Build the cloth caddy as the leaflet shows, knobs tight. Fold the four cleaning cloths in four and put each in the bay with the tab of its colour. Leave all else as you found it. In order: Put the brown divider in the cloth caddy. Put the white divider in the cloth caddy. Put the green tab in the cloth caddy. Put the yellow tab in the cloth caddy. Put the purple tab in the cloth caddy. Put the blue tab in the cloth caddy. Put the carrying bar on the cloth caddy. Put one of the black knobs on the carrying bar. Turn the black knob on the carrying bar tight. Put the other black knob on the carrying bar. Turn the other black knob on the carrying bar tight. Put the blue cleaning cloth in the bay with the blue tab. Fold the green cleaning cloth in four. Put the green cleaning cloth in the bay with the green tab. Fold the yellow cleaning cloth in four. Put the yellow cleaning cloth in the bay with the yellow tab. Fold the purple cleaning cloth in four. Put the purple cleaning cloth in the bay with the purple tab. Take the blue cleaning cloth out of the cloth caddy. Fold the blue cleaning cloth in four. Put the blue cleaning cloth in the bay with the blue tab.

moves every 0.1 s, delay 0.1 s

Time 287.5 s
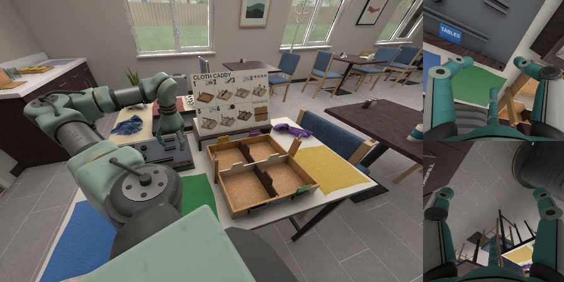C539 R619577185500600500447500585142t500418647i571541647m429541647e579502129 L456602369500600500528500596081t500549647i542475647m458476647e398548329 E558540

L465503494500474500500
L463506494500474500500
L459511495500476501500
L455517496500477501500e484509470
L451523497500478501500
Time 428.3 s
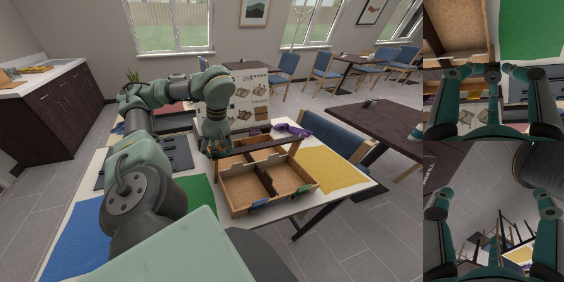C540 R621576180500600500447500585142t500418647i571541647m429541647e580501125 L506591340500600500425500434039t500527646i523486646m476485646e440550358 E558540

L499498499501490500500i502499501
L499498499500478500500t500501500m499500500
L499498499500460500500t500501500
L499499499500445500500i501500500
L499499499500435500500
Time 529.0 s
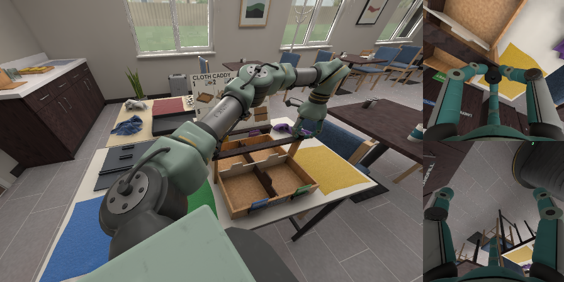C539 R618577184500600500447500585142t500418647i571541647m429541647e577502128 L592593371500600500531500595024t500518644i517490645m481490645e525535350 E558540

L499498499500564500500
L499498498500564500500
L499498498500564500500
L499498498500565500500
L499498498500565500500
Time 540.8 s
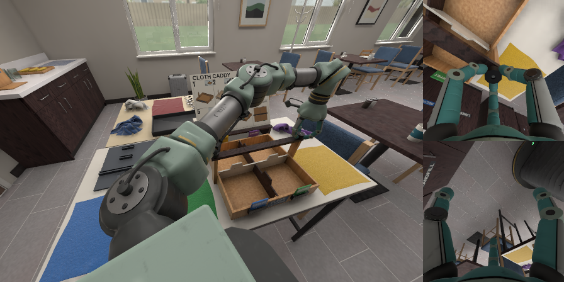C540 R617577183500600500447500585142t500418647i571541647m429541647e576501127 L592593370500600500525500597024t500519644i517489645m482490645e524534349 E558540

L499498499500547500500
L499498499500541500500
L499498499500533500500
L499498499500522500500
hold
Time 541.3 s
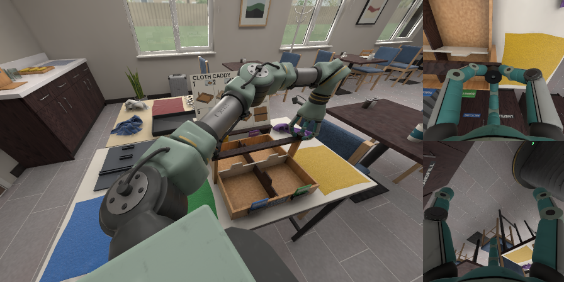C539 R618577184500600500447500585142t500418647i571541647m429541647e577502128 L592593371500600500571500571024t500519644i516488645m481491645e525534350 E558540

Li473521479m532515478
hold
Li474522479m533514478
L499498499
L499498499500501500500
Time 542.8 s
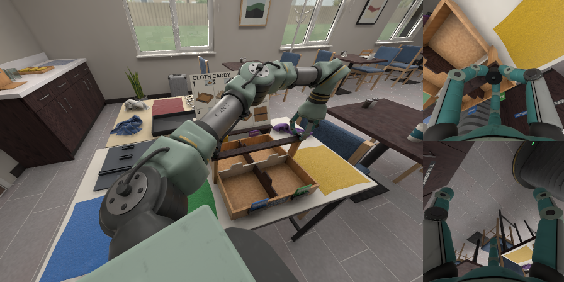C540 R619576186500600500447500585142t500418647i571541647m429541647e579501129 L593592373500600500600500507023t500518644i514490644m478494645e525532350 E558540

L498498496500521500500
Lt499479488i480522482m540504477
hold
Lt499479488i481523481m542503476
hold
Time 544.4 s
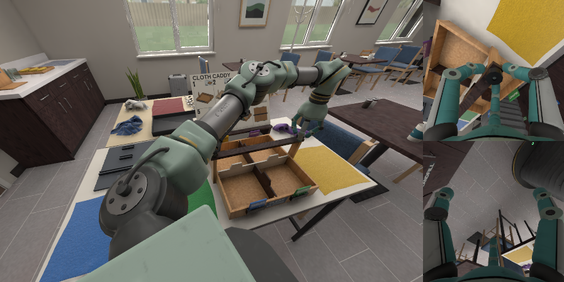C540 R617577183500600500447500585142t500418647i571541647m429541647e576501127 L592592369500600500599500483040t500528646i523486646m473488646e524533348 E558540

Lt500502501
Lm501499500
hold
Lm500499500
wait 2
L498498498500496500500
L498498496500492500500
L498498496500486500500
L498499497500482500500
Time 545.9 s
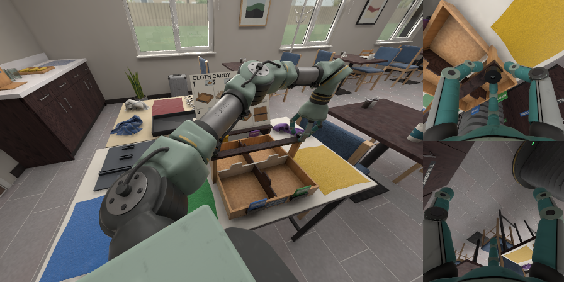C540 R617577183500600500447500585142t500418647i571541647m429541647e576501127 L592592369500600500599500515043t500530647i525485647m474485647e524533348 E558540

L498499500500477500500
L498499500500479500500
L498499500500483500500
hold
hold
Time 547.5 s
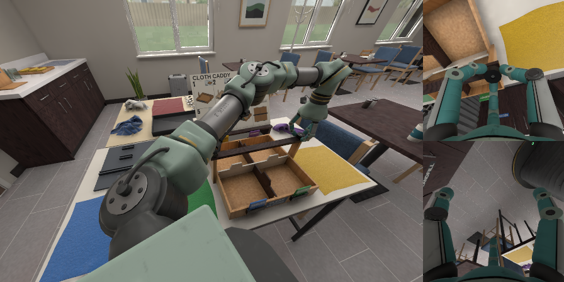C540 R617577183500600500447500585142t500418647i571541647m429541647e576501127 L592592368500600500590500544026t500520644i518489645m480489645e524533348 E558540

Lt500477487i469518478m532518477
hold
Lt500479488m531516478
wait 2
L498499500500503499500
L498500500500506499500
L498500500500511499500m532515479
L499500500500516500500
L499500500500519500500
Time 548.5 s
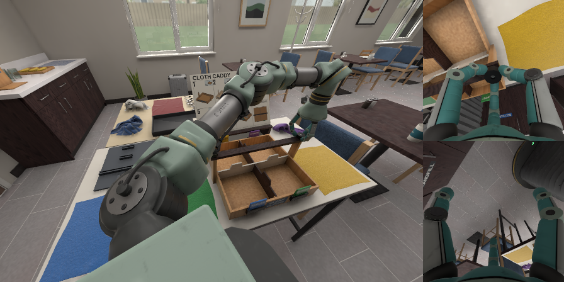C539 R618577184500600500447500585142t500418647i571541647m429541647e577502128 L592593370500600500592500539024t500518644i517489644m480492645e524534350 E558540

L499500500500521500500i472519479m534512478
L499500499500521500500
L499500499500521500500t500480489i475522480m536509478
L499500499500519500500
L499500499500515500500i477524480m537507478
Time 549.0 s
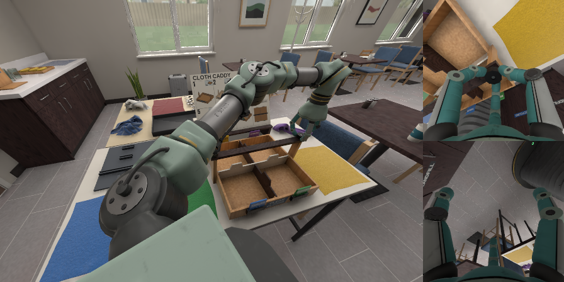C539 R618577184500600500447500585142t500418647i571541647m429541647e578502128 L592593370500600500599500512024t500518644i513485644m478494645e525534349 E558540

L499500499500511500500
Li479527480m538506477
hold
Li480529479m539505477
hold
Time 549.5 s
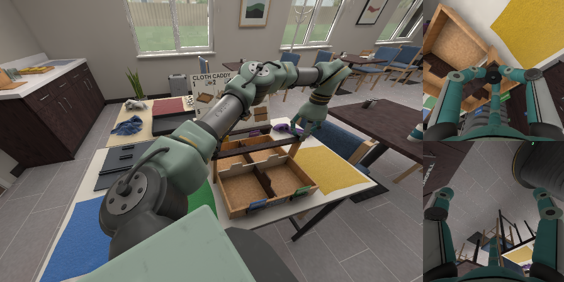C539 R618577184500600500447500585142t500418647i571541647m429541647e578502128 L592593370500600500600500504024t500518644i513485644m479493645e525533349 E558540

Lt499480489i480530479m539504477
hold
L499500499500504500500t499480489i481531479m539503477
L499500499500507500500
L499500499500512500500t499479488i481532478
L499500498500516500500
L499500498500519500500t499479488i481533478m539504477
L499500498500520500500t499479488i481533478
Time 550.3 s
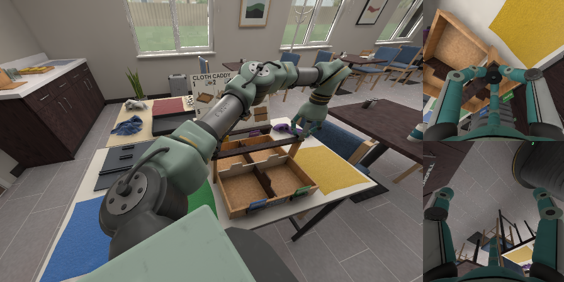C539 R618577184500600500447500585142t500418647i571541647m429541647e578502128 L592593370500600500600500494024t500518644i514486644m480491645e525533349 E558540

L499500498500518500500t499479488i481531478
L497500498500515500500t499481489i476518481m539505476
L497500499500511499500t499481489i476517481
Lt499481489i475516481
Lt499481489
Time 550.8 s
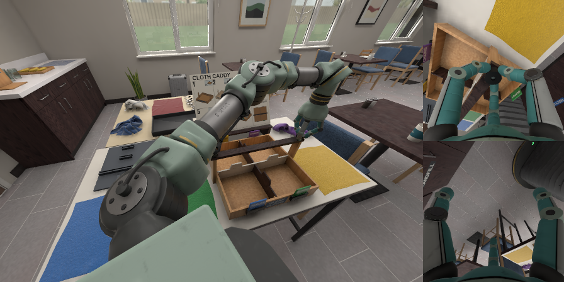C540 R617577183500600500447500585142t500418647i571541647m429541647e576501127 L592593369500600500597500476023t500518643i518496643m480490645e524533348 E558540

Lt499481489
Lt499481490i475516482
Lt499481490
L497500498500503500500t499481490
L497500498500505500500t499482490i475516482
L497500498500509500500t499482490i474515481m539506476
L497500498500513500500t499482490
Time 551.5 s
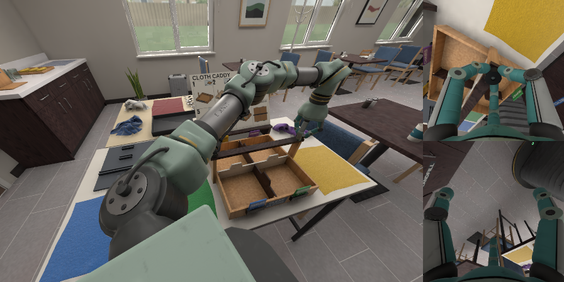C540 R617577183500600500447500585142t500418647i571541647m429541647e576501127 L592593369500600500596500473023t500517643i517495644m479490645e524533348 E558540

L497500498500517500500t499482490
L496500498500520500500t499482490
L496500498500522500500t498482490m541505475
L496500498500520500500t498482490m542504475
L496500498500517500500t498482490m542503475
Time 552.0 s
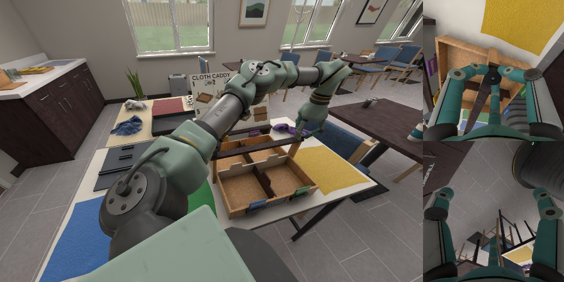C540 R617577182500600500447500585142t500418647i571541647m429541647e576501127 L592593368500600500588500453023t500517643i518490644m480493645e524532348 E558540

Lt498483491m541502475
Lt498483491
Lt498484491i473522480m540500476
Lt498484491
Lt498484492m540499476
Lt498485492
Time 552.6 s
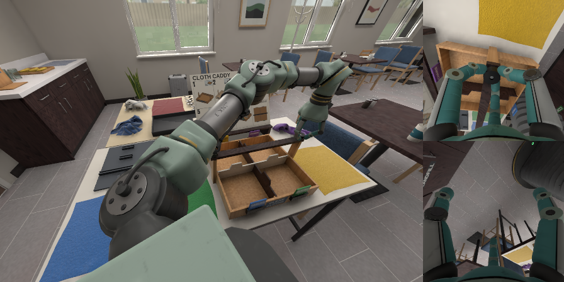C540 R617577183500600500447500585142t500418647i571541647m429541647e576501127 L592593368500600500584500446023t500516643i518489644m481494645e524532348 E558540

L497500502500502500500t498485492
L497500502500505500500t498485491
L497500502500508500500t498485491
L496500502500514500500t498485491
L496500502500518500500t498485492
L496500502500522500500t498485492i473523479
L496500502500522500500t498485492i471525476m541497475
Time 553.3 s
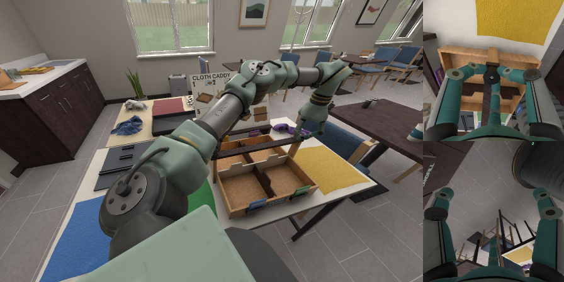C540 R617577183500600500447500585142t500418647i571541647m429541647e576501127 L592593368500600500576500436022t500515643i519491644m481495644e524532348 E558540

L496499503500520500500t498488493i468518476m540498476
L496499502500517500500t498489494i468517476
Lt498489494
Lt498490495i468519476
Lt498490494i469519476
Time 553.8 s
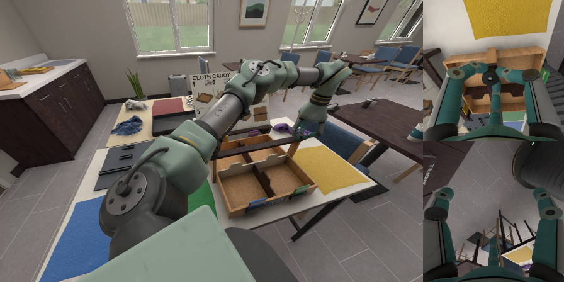C540 R617577183500600500447500585142t500418647i571541647m429541647e576501127 L592593368500600500562500422020t500513642i519492644m480496644e524532348 E558540

Lt498490495i469519477
Lt498490495
Lt498490495
Lt498491495
Lt499493496i476515484m534498483
L496499502t500498499i491506496m512501496
L494498503t500501500i501500500m499500500
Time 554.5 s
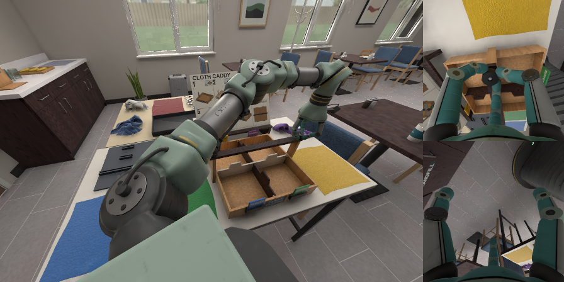C540 R617577183500600500447500585142t500418647i571541647m429541647e576501127 L592593368500600500561500420020t500513642i519491644m480496644e524532348 E558540

L493497504t500502500i502499500m499498500
L492497503t500502500i503498500m498497500
L493497503t500503500i503498500m498496500
Lt500512502i507494501m493491501
Lt500515502m493488502
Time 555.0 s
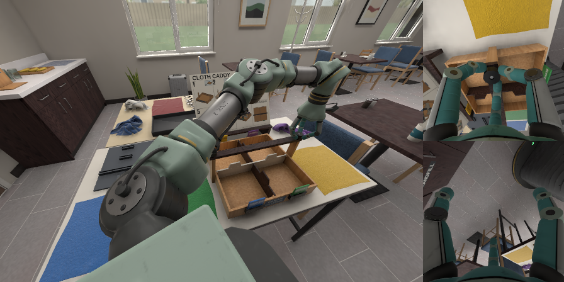C540 R617577183500600500447500585142t500418647i571541647m429541647e576501127 L590592369500600500560500420030t500520644i523489645m476495644e522531349 E558540

Lt500515503m496491502
Lt500506501i502498501m499495501
hold
Lt500498500i501499501
hold
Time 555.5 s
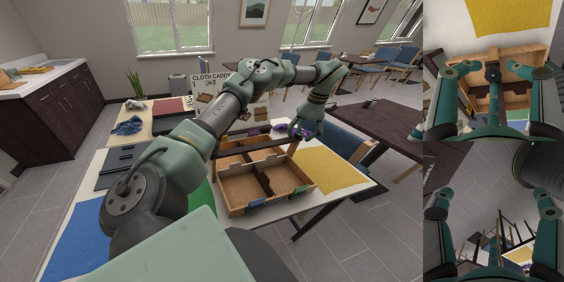C540 R617577183500600500447500585142t500418647i571541647m429541647e576501127 L591592369500600500560500420050t500533646i529484647m471484646e522531349 E558540

L498497499
L497493499
L497488499
L496482498500499500500
L495478497500498500500
L493475495500497500500
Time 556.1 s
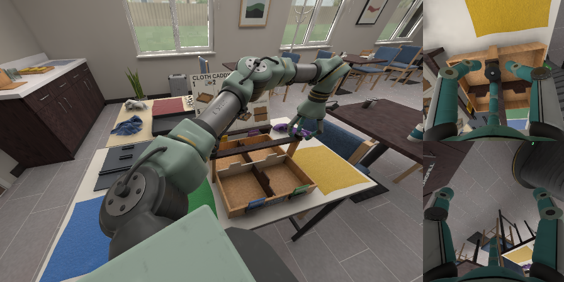C540 R617577183500600500447500585142t500418647i571541647m429541647e576501127 L590589369500600500560500420050t500533646i529484647m471484646e522529349 E558540

L488477492500494500500
L483480488500488500500
L478483484500482500500
L474487480500477500500
L471489477500476500500
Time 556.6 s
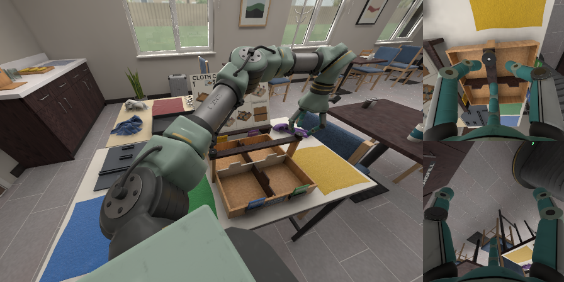C540 R617577183500600500447500585142t500418647i571541647m429541647e576501127 L585581365500600500570500428050t500533646i529484647m471484646e515523351 E558540

L470490476500475500500
L469491475500475500500
L470491475500475500500
L470493475500475500500
L470494474500475500500
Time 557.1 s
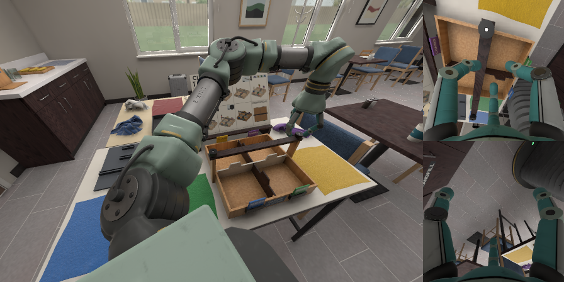C539 R618577184500600500447500585142t500418647i571541647m429541647e577502128 L576579359500600500588500452050t500533646i529484647m471484646e505521356 E558540

L469496474499474500500
L469497473499474500500
L470498473500474500500
L470499473500475500500
L470500473500475500500
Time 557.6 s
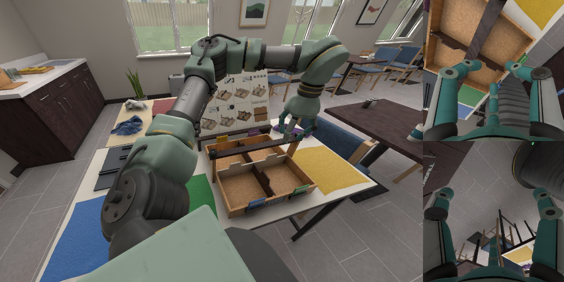C539 R618577184500600500447500585142t500418647i571541647m429541647e578502128 L564578348500600500599500486050t500533646i529484647m471484646e494521359 E558540

L470500473500475500500
L470500473500475500500
L470499473500475500500
L470499472499475500500
L470499472499475500500
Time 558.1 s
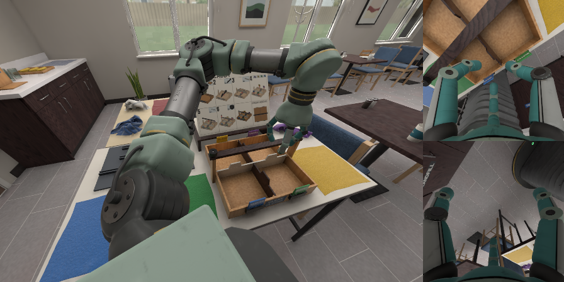C539 R618577184500600500447500585142t500418647i571541647m429541647e578502128 L555578339500600501599500515050t500533646i529484647m471484646e488522361 E558540

L470500472499475500500
L470500473500474500500
L470501473500474501500
L471500473500474501500
L472500474500475500500
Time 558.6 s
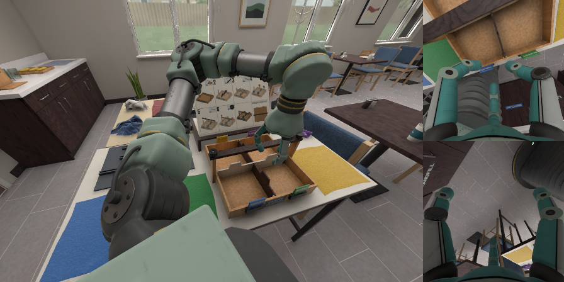C539 R618577184500600500447500585142t500418647i571541647m429541647e578502129 L544578328501600500589499546050t500533646i529484647m471484646e483524363 E558540

L474500476500477500500
L477500479500480500500
L480500483499484500500
L485499487499489500500
hold
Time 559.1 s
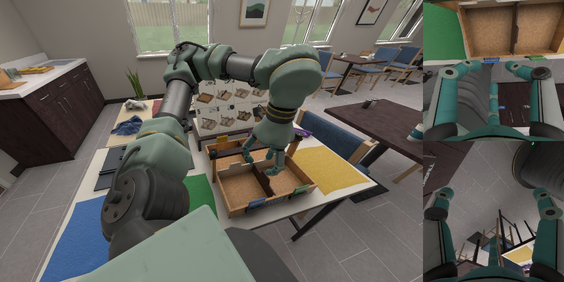C539 R618577184500600500447500585142t500418647i571541647m429541647e578502129 L535579320500600501572499570050t500533646i529484647m471484646e480525363 E558540

L495499496
hold
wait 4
L500499500
hold
hold
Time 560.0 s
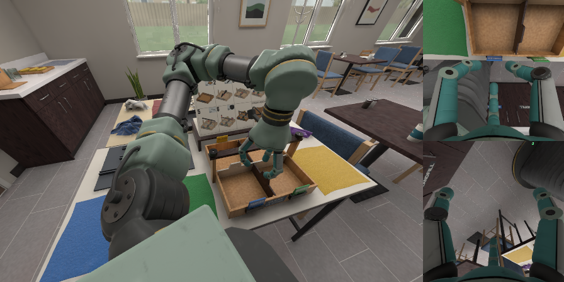C539 R618577184500600500447500585142t500418647i571541647m429541647e578502129 L533579318500600500568500573050t500533646i529484647m471484646e480525363 E558540

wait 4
R499498498
R499498495501501500500
R499498492502502500500
R498499489503503500500e496511487
R498499486504504500500e494515483
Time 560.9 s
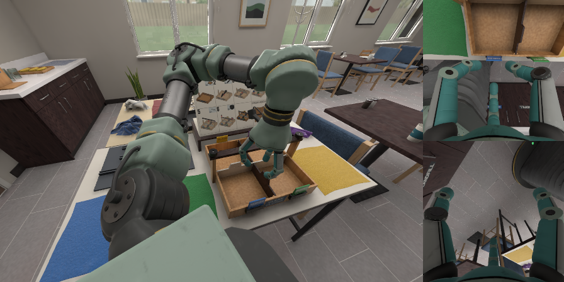C539 R618577183500600501448499585142t500418647i571541647m429541647e577503126 L533579318500600500568500573050t500533646i529484647m471484646e480525363 E558540

R498500484504504501500e494519480
R497501483505504501500e493522479
R497503483506504502500e494526478
R496504483507504502500e494531476
R496506484507504503500e495534476
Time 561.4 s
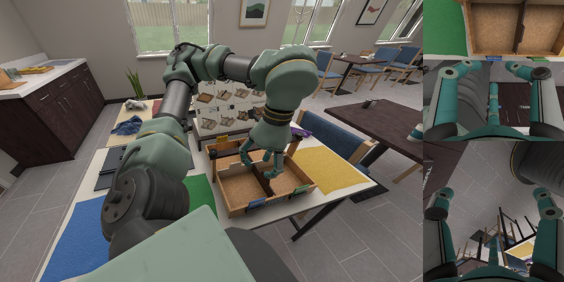C539 R618578178499600508452493588142t500418647i571541647m429541647e574512118 L533579318500600500568500573050t500533646i529484647m471484646e480525364 E558540

R495508487508503503500e497538477
R495511490508502503500e499542479
R494513495509501504500e502546481
R495514499510499505500e506549485
R495514505510497505500e511552489
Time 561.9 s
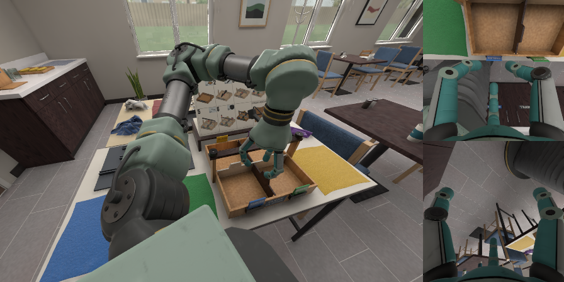C539 R616581174495598517456482588142t500418647i571541647m429541647e572524111 L533579318500600500568500573050t500533646i529484647m471484646e480525364 E558540

R496514510510495505500e515552494
R496513517509494505500e520553499
R497512523508492504500e525551505
R497509529508490504500e531547513
R498506533507488503500e534543519
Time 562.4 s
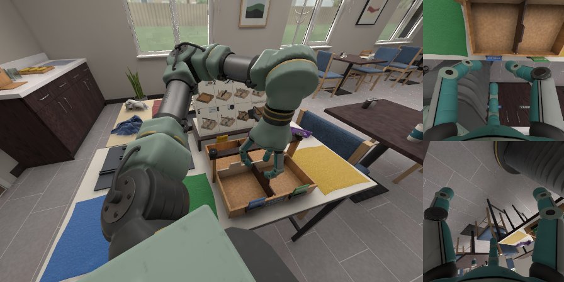C539 R615587178488595530453468582142t500418647i571541647m429541647e577543108 L533579318500600500568500573050t500533646i529484647m471484646e480525364 E558540

R498502537506487503500e538538525 Le501501500
R498498540504485501500e541532529
R498493542502484500500e543524535
R497489544501483498500e543515539
R497485544499483497500e543506543
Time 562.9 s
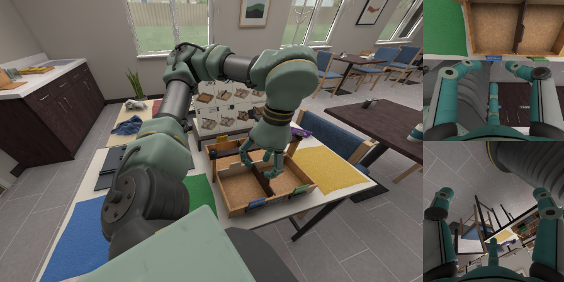C539 R615588193478592533439461569142t500418647i571541647m429541647e593558119 L533579318500600500568500573050t500533646i529484647m471484646e480525364 E558540

R496481543498483496500e541498545
R496478541496484495500e539491546
R495475538495485494500e535484546 Le501500500
R494473535494486492500e530478545
R493472532493487491500e526473543
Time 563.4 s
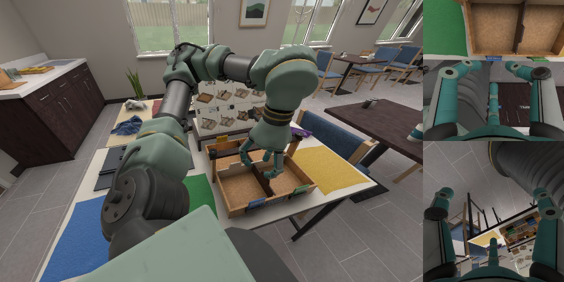C539 R614581208477594525424467556142t500418647i571541647m429541647e607555135 L533579318500600500568500573050t500533646i529484647m471484646e480525363 E558540

R493471529493488491500e522468543
R493471526492489491500e518466540
R493472523492490490500e514466537
R493473519492492490500e510466533
R492475516493493490500e507468531
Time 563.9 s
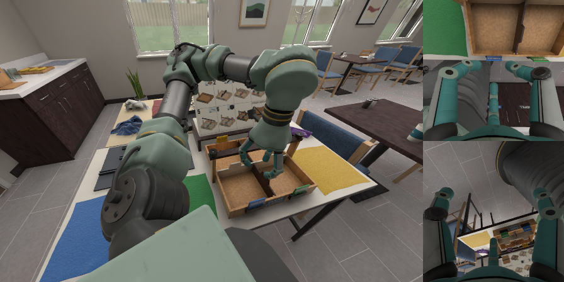C539 R612572218485598514414480547142t500418647i571541647m429541647e613545147 L533579318500600500568500573050t500533646i529484647m471484646e480525363 E558540

R493476513493495491500e504469526
R493479511494496492500e502472523
R494481509494497493500
R495484507495497494500
R496487505496498495500
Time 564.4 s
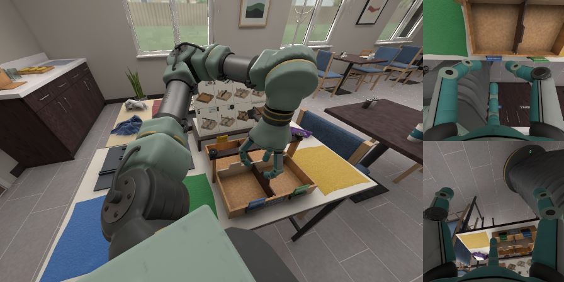C539 R610563223496600503409495541142t500418647i571541647m429541647e614532158 L533579318500600500568500573050t500533646i529484647m471484646e480525363 E558540

R497491503
hold
hold
hold
R499498499
